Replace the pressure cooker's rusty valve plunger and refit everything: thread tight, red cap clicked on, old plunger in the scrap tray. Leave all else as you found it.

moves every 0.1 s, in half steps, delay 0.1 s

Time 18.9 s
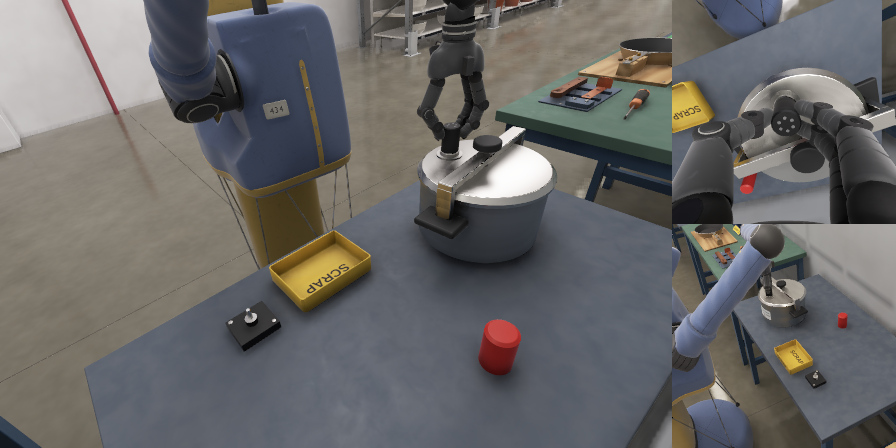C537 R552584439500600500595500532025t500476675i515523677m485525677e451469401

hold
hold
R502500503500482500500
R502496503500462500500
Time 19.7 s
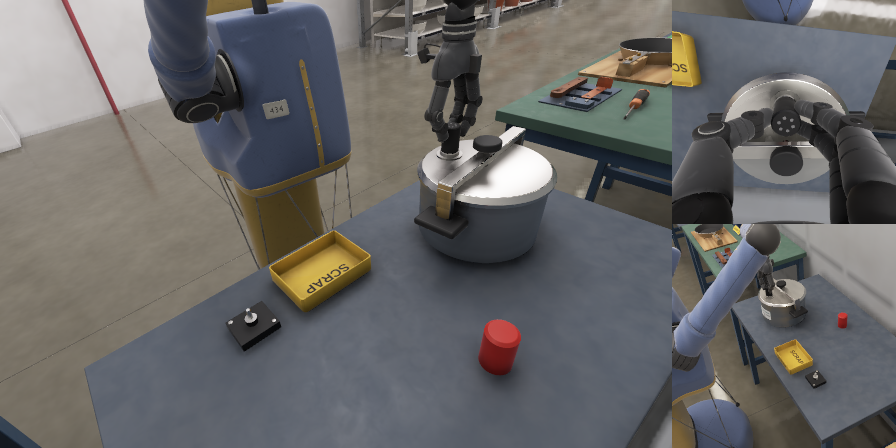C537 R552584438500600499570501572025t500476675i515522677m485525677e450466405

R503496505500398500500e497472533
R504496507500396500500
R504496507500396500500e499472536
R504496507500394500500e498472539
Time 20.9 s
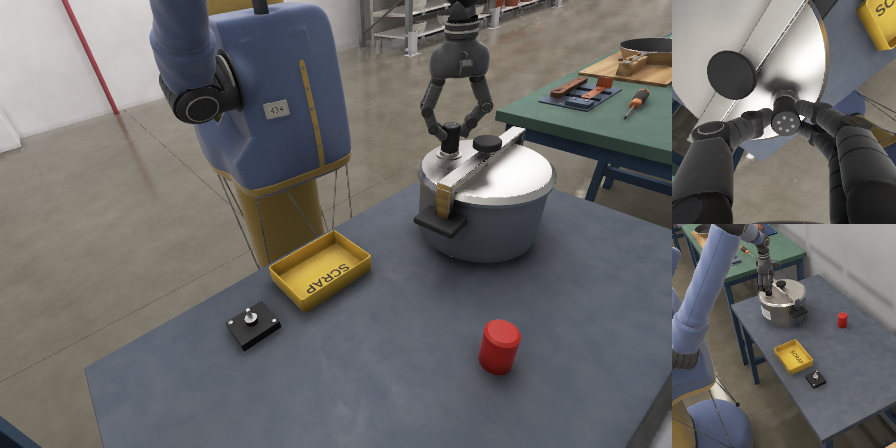C537 R553584438500600499401500516025t500476675i515522677m485525677e449448430

R496498509503394501500e504480545
R495498508502396499500
R494496509500396500500
R494496509500394500500
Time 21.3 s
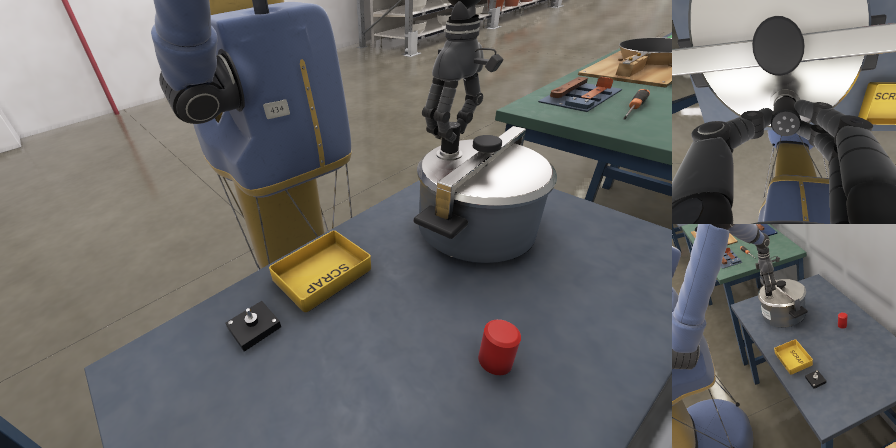C537 R553584439500600500424500435025t500476675i515522677m485525677e449443440

R494498506500396500500e509486549
R493498504500412500500e505494523
R493498504501434502500e499506484
R494498501501462502500e497510469
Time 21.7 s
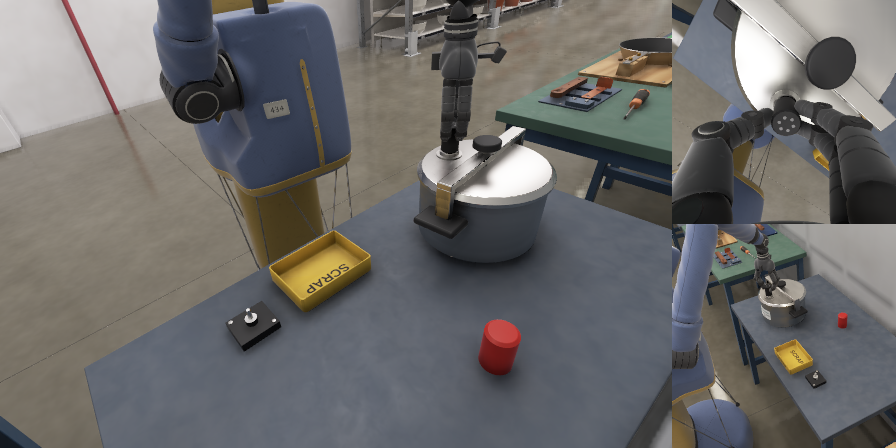C537 R553584439500600499487499401025t500476675i515523677m485525678e450440450

hold
R495498503500496500500
hold
Rt500530486i500476491m500476492
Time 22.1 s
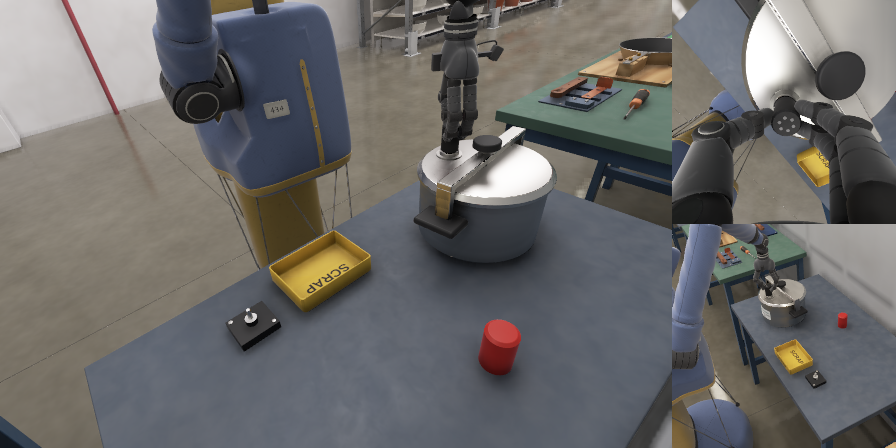C537 R553584440500600499504499400025t500476675i515523677m485525678e450441446

R496498500t500513495i500490497m500490497
Rt500499500i500501500m500501500e501508478
R497498499501502502500t500498500i500502500m500502500e499512468
R497498499501506502500t500497500i500503500m500503500e500514465
R498498501500516500500t500497500i500503500m500503500e498518459
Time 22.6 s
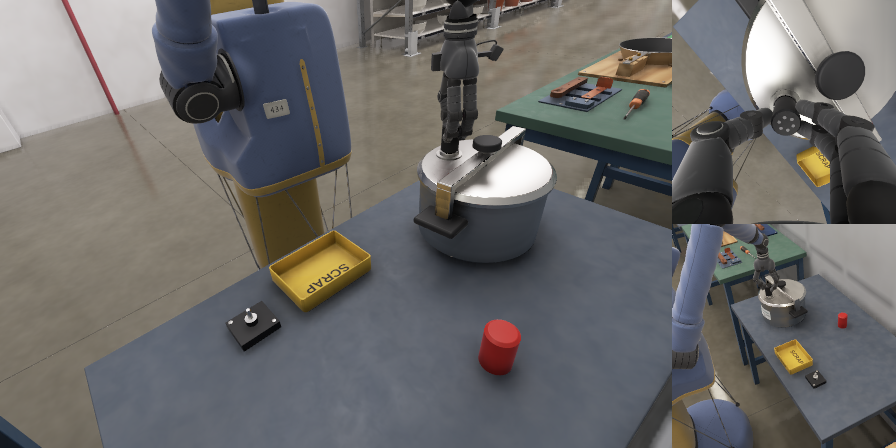C537 R553584439500600499504499400029t500474676i515525678m485527678e449442443

R501498502500528500500e499522444
R502498503500556500500
R503498501500584500500i500502500
R502498503498600501500i500502500
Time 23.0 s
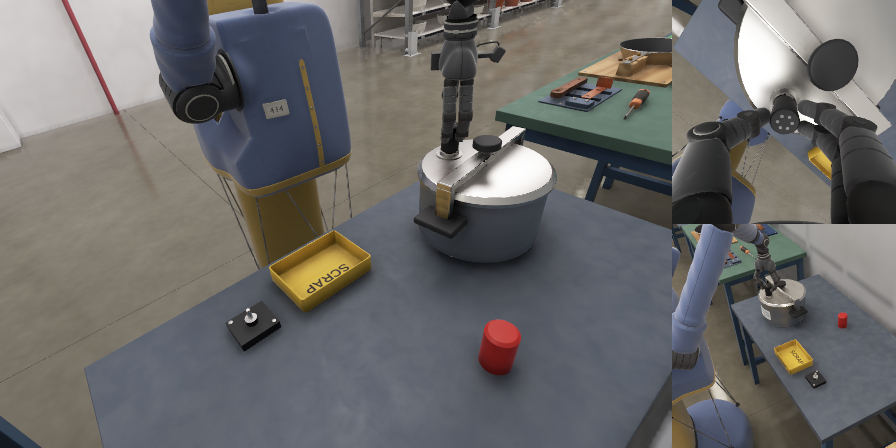C537 R553584439500600500480500402035t500471676i515527678m485530678e448446433

R502498503498606501500
R502498503498606501500t500499500
R501500502500604500500i500501500e504530457
R501500502500604500500t500498501i500501500m500501500
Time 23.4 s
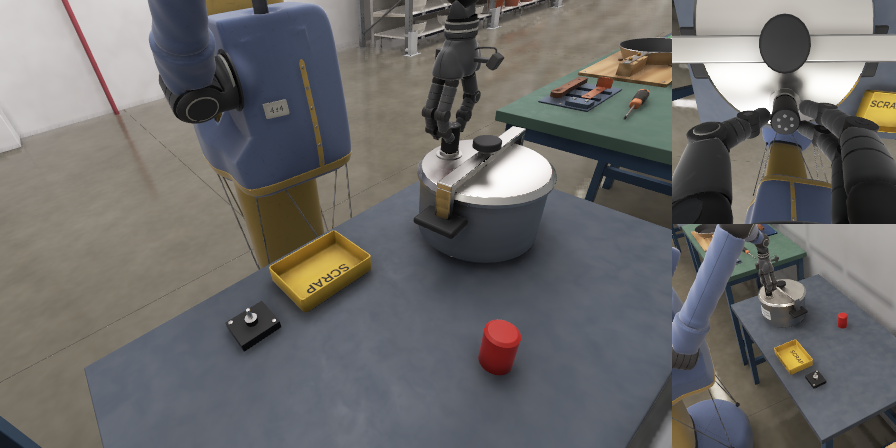C537 R553584439500600500424500435036t500471676i515529678m485530678e449452423

R501498502498604501500
R501498502498606501500i500501500e509528461
R501500502498604501500
R501498502498602501500
